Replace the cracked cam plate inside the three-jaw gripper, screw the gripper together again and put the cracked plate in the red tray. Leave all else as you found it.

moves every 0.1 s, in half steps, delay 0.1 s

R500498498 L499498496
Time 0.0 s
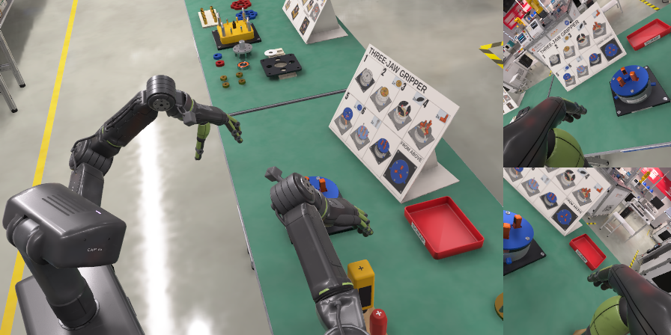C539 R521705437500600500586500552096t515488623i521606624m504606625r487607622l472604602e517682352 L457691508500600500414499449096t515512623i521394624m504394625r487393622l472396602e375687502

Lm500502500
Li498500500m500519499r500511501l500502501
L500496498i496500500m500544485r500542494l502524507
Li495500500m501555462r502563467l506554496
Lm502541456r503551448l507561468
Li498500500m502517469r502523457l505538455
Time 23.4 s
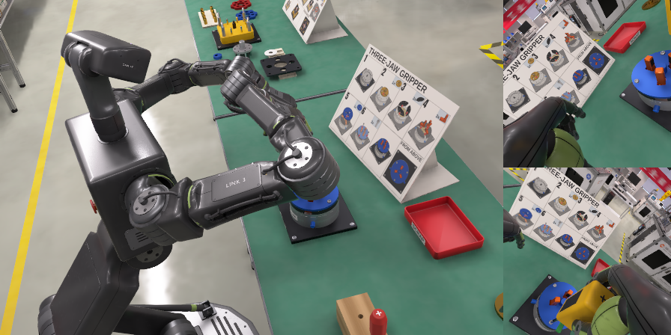C539 R501687499498600503597501526035t516522624i521573626m504572625r488565622l473567610e509643421 L499713549500600500400500505064t515507624i515400625m506457575r490460567l479461559e418687598

hold
hold
hold
hold
R499512496
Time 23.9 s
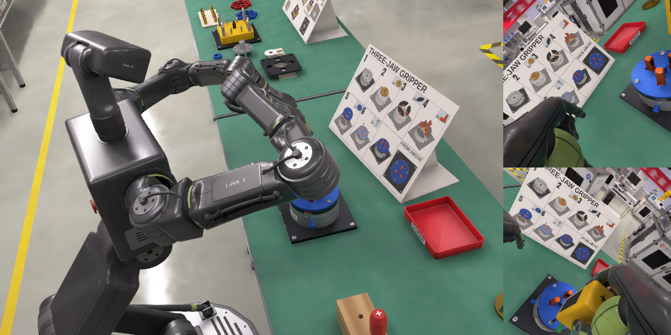C539 R501686498498600503597501526035t516522624i521573626m504572625r488565622l473567610e509643421 L499713549500600500400500505064t515507624i515400625m506457575r490460567l479461559e418687598

hold
R497510496t503538486
hold
hold
hold
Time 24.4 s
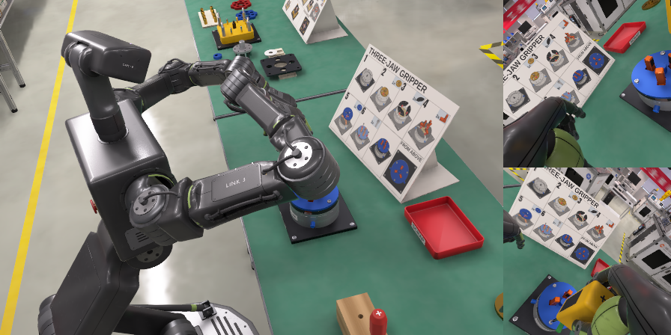C539 R501686498498600503597501526035t516522624i521573626m504572625r488565622l473567610e509642421 L499713549500600500400500505064t515507624i515400625m506457575r490460567l479461559e418687598

R499510496
hold
hold
R497510496
hold
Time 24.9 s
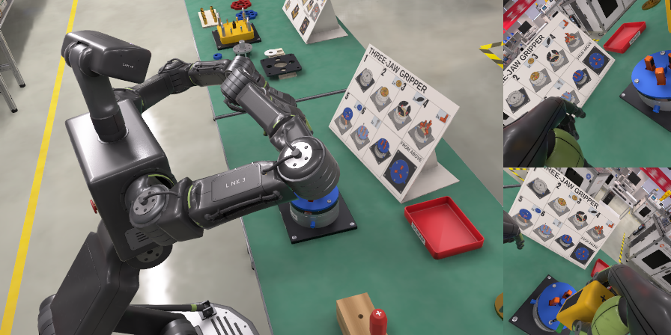C539 R501686498498600503597501526035t516522624i521573626m504572625r488565622l473567610e509642421 L499713549500600500400500505064t515507624i515400625m506457575r490460567l479461559e418687598

R497510496
hold
hold
hold
hold
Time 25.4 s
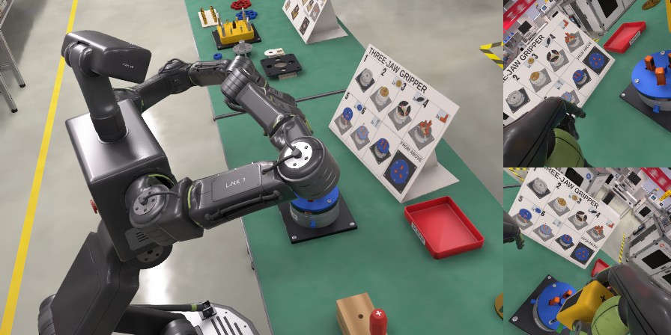C539 R501686498498600503597501526036t516522624i521573626m504572625r488565622l473567610e509642421 L499713549500600500400500505064t515507624i515400625m506457575r490460567l479461559e418687598

hold
hold
hold
hold
hold
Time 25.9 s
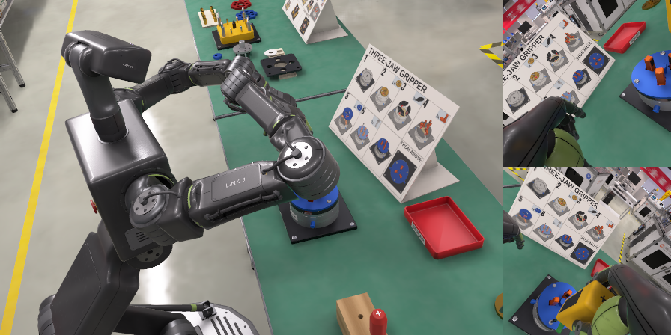C539 R501686498498600503597501526036t516522624i521573626m504572625r488565622l473567610e509642421 L499713549500600500400500505064t515507624i515400625m506457575r490460567l479461559e418687598

hold
hold
hold
R497492496
R497476496
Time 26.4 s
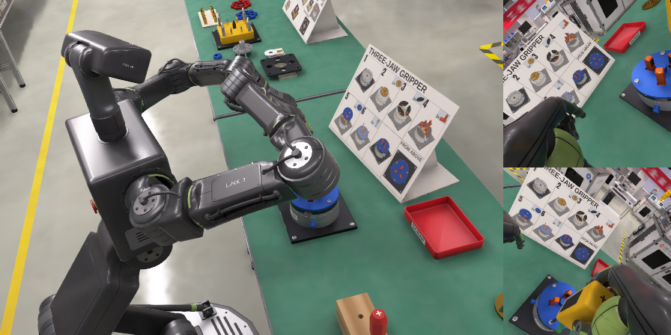C539 R501686498498600502597501526036t516522624i521573626m504572626r488565622l473567610e509642421 L499713549500600500400500505064t515507624i515400625m506457575r490460567l479461559e418687598

R498462498
R499460496
R513474475
R532490457
R545502452502498500500
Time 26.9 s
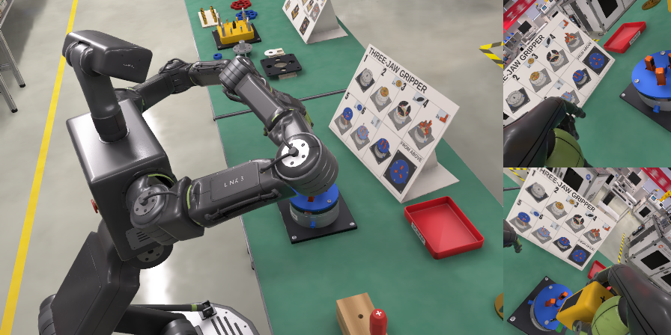C539 R503679495498600502597502526036t515522624i521573626m504572626r488565622l473567610e508641415 L499713549500600500400500505064t515507624i515400625m506457575r490460567l479461559e417686598

R551504461
R556504476
R558502492
R557502507500498500500
R550504514
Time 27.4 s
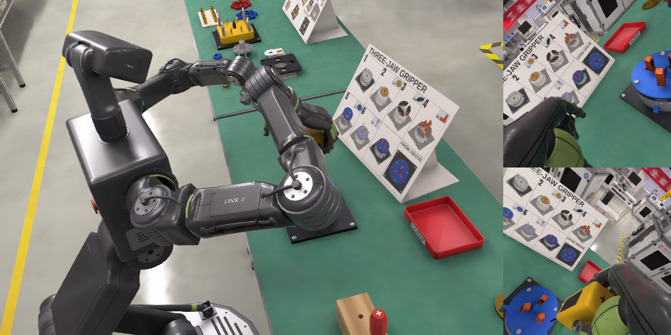C539 R518681489498600503596502527036t515522624i521573626m504572626r488565622l473567610e508647406 L499713549500600500400500505064t515507624i515400625m506457575r490460567l479461559e417686598

R531502510
hold
hold
hold
R496494499502500500500
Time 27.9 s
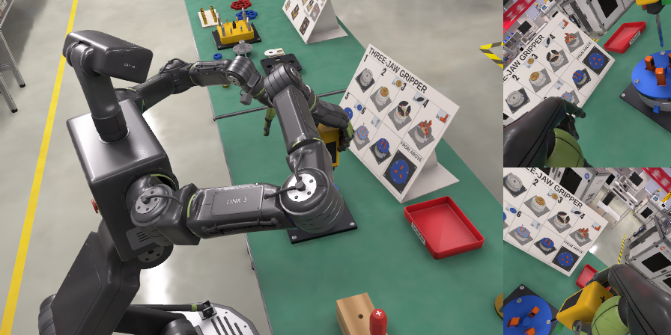C539 R524682490498600503596502528036t515522624i521573626m504572626r488565622l473567610e509648407 L499713549500600500400500505064t515507624i515400625m506457575r490460567l479461559e417686598

hold
R498500500
R498506502
R496512503
R496518501500500498500
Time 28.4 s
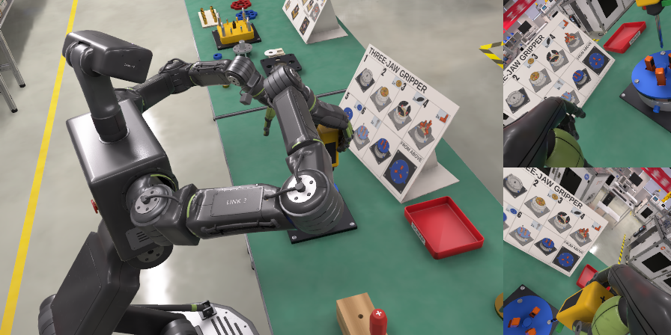C539 R524683491497600503596502528036t515522624i521573626m504572626r488565622l473567610e509649407 L499713549500600500400500505064t515507624i515400625m506457575r490460567l479461559e417686598

R498522498
R498520498
R498516498
R498518498
R500516498
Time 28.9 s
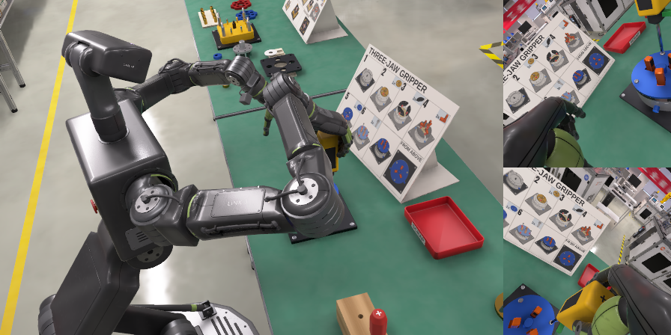C539 R523686491499600504596500528036t515522624i521573626m504572626r488565622l473567610e509651406 L498712549500600500400500505064t515507624i515400625m506457575r490460567l479461559e417686598

R500514498
hold
R497512496
R497512496
hold
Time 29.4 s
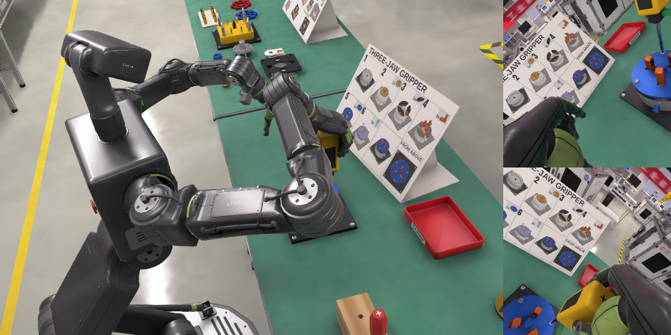C539 R524686491499600504596500527036t515522624i521573626m504572626r488565622l473567610e509651407 L499713549500600500400500505064t515507624i515400625m506457575r490460567l479461559e418687598

hold
hold
hold
hold
R498512498
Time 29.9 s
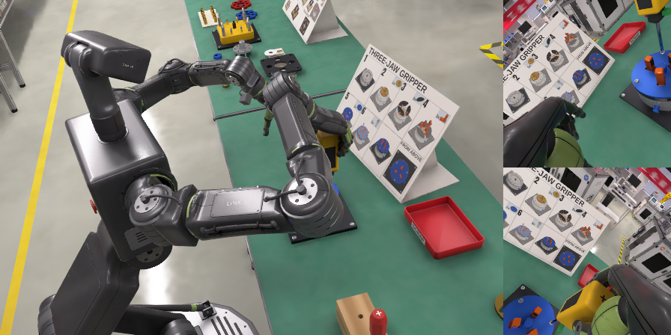C539 R524686491499600504596500527036t515522624i521573626m504572626r488565622l473567610e509651407 L499713549500600500400500505064t515507624i515400625m506457575r490460567l479461559e418687598

hold
hold
R497512496
hold
hold
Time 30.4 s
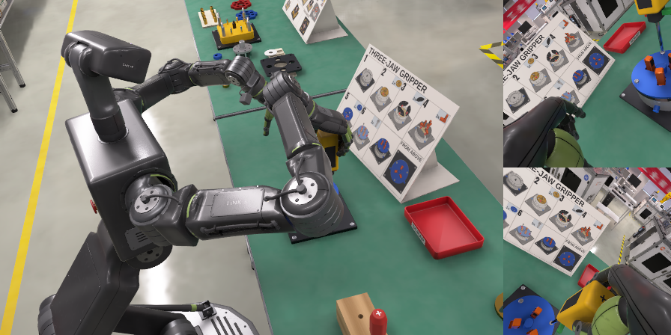C539 R523686491499600504596500527036t515522624i521573626m504572626r488565622l473567610e509651407 L499713549500600500400500505064t515507624i515400625m506457575r490460567l479461559e418687598

hold
R497512496
hold
R499512496
hold
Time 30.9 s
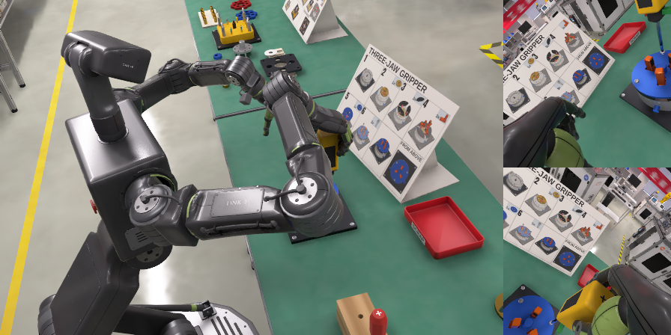C539 R523686491499600504596500528036t515522624i521573626m504572626r488565622l473567610e509651407 L499713549500600500400500505064t515507624i515400625m506457575r490460567l479461559e418687598

R498510498
Rt505538486i499472490
hold
R497512496
hold
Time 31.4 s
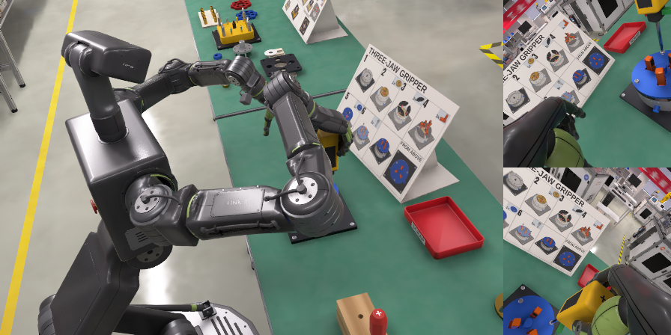C539 R524686491499600504596500528035t516522624i520573625m504572626r488565622l473567610e509651407 L499713549500600500400500505064t515507624i515400625m506457575r490460567l479461559e418687598

hold
hold
hold
hold
hold
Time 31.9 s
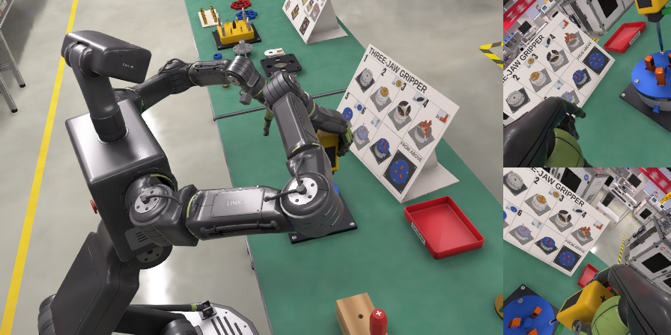C539 R524686491499600504596500528035t516522624i520573625m504572625r488565622l473567610e509651407 L499713549500600500400500505064t515507624i515400625m506457575r490460567l479461559e418687598

hold
hold
hold
R498494498
R498478498
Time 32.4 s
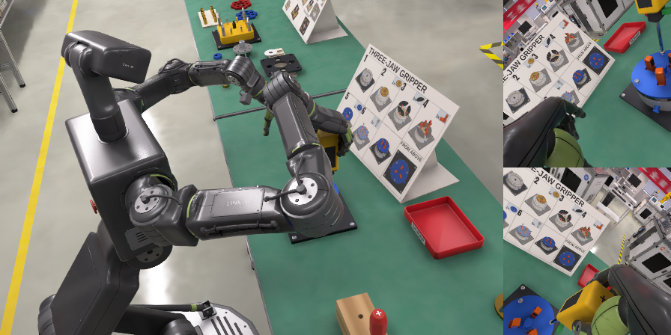C539 R524686491498600504596501528036t516522624i520573625m504572626r488565622l473567610e509650407 L499713549500600500400500505064t515507624i515400625m506457575r490460567l479461559e418687598

R498464498
R496458491
R499468455500500500500
R503480416498498502500t503538486
R507488394
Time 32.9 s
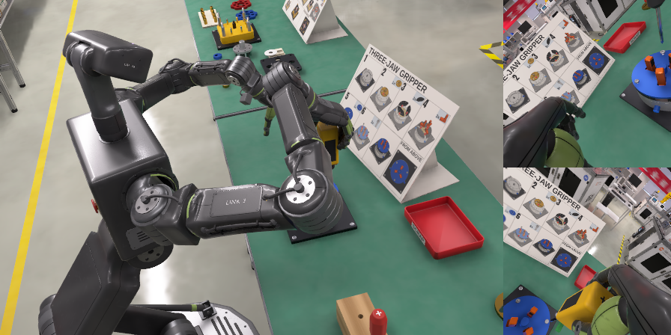C539 R524679485498600503596501528036t516521624i520573625m504572626r488565622l473567610e506650399 L499713549500600500400500505064t515507624i515400625m506457575r490460567l479461559e417686598

R507490394
R507492396
R506490399
R506490401500498500500
R506490401
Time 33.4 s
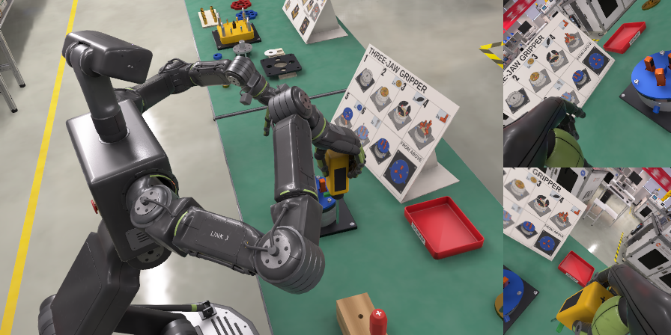C539 R526677456497600503596502529036t515521624i520572625m504572626r488565622l473567610e493658375 L499713549500600500400500505064t515507624i515400625m506457575r490460567l479461559e417687598

R508492398
R507490396
R506490399
R506490401500498500500
R506490401
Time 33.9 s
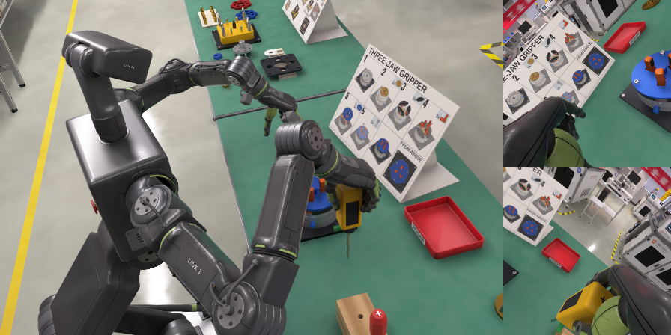C539 R529676428497600503596502529036t515521624i520572625m504572626r488565622l473567610e476667360 L499713549500600500400500505064t515507624i515400625m506457575r490460567l479461559e417687598

R506494403
R503512416e448528476
R503532434e451530482
R501544463e460526486
R498544488
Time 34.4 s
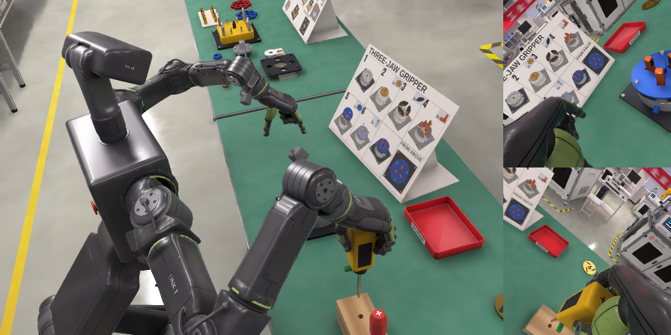C539 R531680406497600503595502530036t515521624i520572625m504572626r488565622l473567610e462675354 L499713549500600500400500505064t515507624i515400625m506457575r490460567l479461559e418687598

R496526503
R496506503
hold
hold
hold
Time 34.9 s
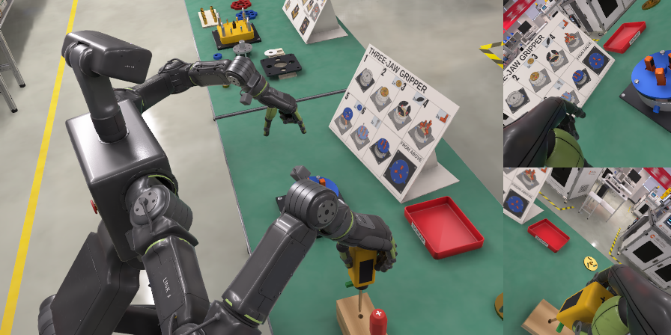C539 R531686406497600503595502530036t515521624i520572625m504572626r488565622l473567610e460675353 L499713549500600500400500505064t515507624i515400625m506457575r490460567l479461559e417687598

hold
hold
R497494505
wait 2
R498496500
hold
R498500500
R498508500
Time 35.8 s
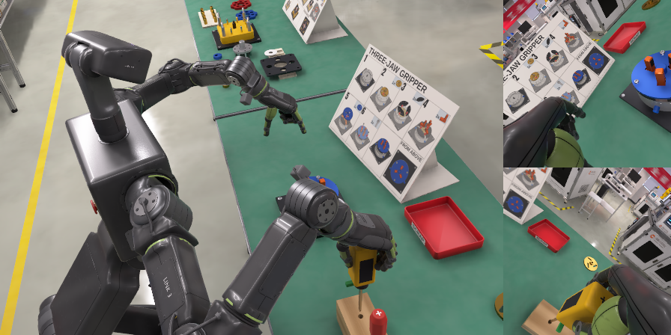C539 R531686406497600503595502530036t515521624i520572625m504572626r488565622l473567610e460675353 L499713549500600500400500505064t515507624i515400625m506457575r490460567l479461559e417686598

R498514500
R498520500
R498528500
R496538501
R496546501
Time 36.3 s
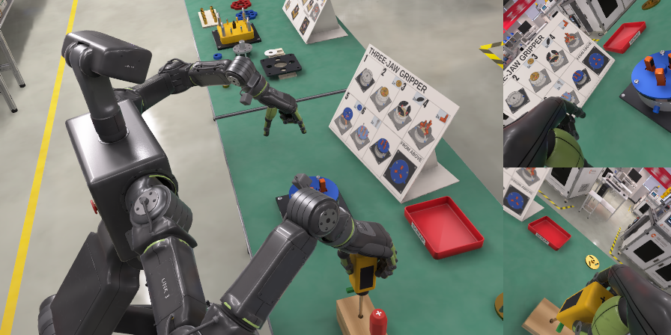C539 R531691406497600503595502530036t515521624i520572625m504572626r488565622l473567610e458676353 L499713549500600500400500505064t515507624i515400625m506457575r490460567l479461559e417687598

R496566501t505540484i500475493
R500552500500500498500e479512496
R496530501
R496512501
hold
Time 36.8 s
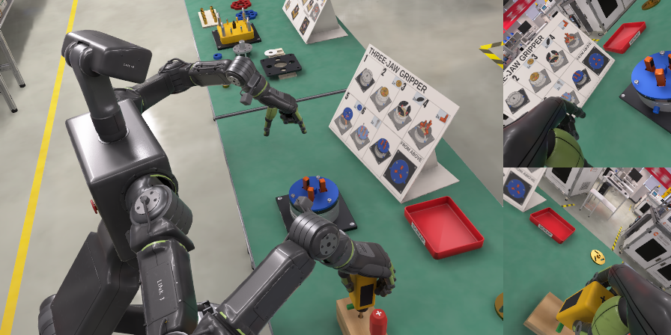C539 R531705406498600502595501530036t515522624i521573626m504572626r488565622l473567610e452678351 L499713549500600500400500505064t515507624i515400625m506457575r490460567l479461559e417686598

hold
R498496502
hold
Rt502521495i499486497m500493498 L508498480498494502500t500499500i500501500
Rt500499500i500499500m500499500 L529498441499484506500
R498494500t500498500i500502500m500502500r500502500l500502500 L543498413500478510500t500499500
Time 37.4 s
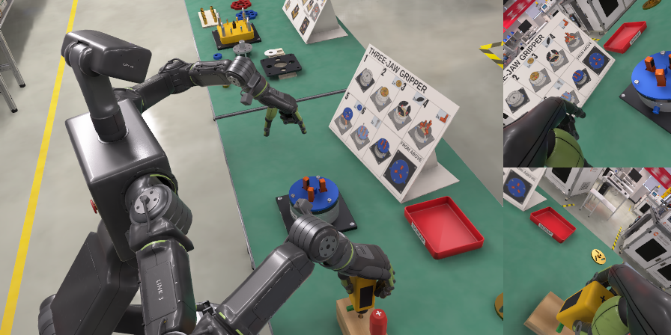C539 R531705406498600502595501530037t515521624i521573626m504572626r488565622l473567610e452678351 L500713546499600499400499502063t515507624i516400625m506457575r490460567l479461559e424686594

R500494498t500497500i500504500m500504500r500505500l500505500 L548498404498474511500e606486429
R498492500t500491499i500510499m500510499r500512500l500515500 L546498407498474509500e596482423
R496488501t500479499i500520499m500520499r500526500l499521499 L544498407498474509500
R495478503t500484500i500514500m500515500r500522500l500517499 L544498407498474511500
R496468503t500491500i500507500m500508500 L546498407498474511500
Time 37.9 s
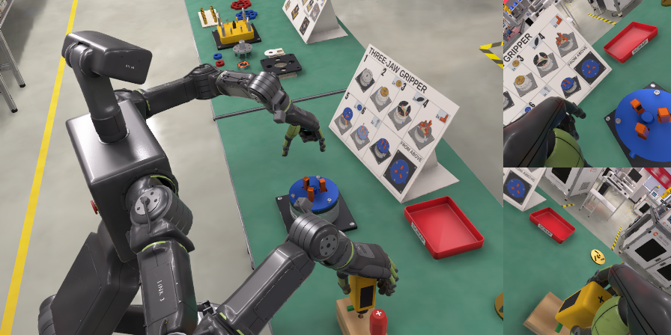C539 R531704406498600502595501530068t515505624i521589626m504588626r488585622l472586609e453678352 L513713520489599496403489478062t515506624i516401625m506457575r490460567l479461559e450683572

R498458500l501503499 L539514421500478508500
R498454500l500503499 L525542444499484504500
R496452503t500501501 L512558471498490502500
R497452505 L504550491
R494446511t500501500 L498540500500500498500
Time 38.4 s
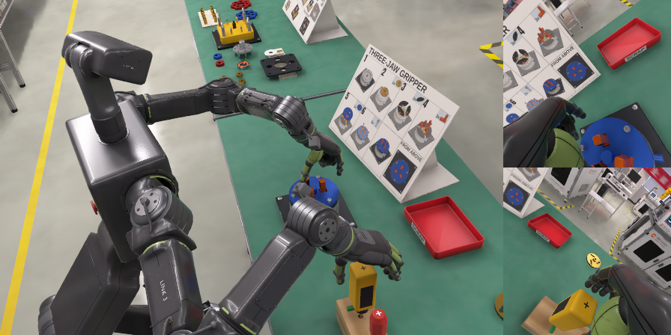C539 R531693406498600502595501530076t515501624i521592626m504592626r488592622l472594608e458676353 L521722504483598493409482464062t515506624i516401625m506457575r490460567l479461559e458686557

R491438524500504500500 L496536501e496516501
R485450548498508500500 L498526500e498508500
R479480576498512500500 L498512500
R474504593498514498500
R473512597500516498500
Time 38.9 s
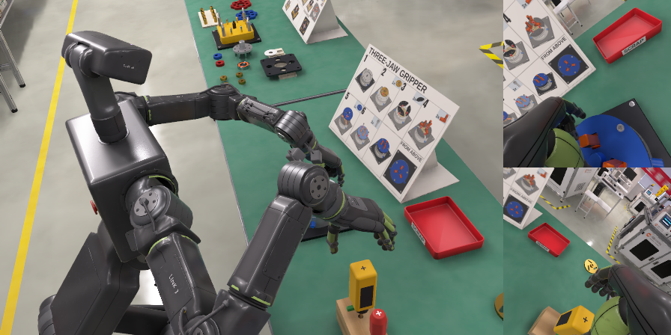C539 R528683418498600502597501523075t515502624i521592626m504592626r488592622l472594608e470670357 L521729504484598493408483464062t515506624i516401625m506457575r490460567l479461559e457689558

R473510597500516498500
R471510596500516500500
R471510598500516500500e578462559
R473510597498516498500e581456573
R479506576500512498500
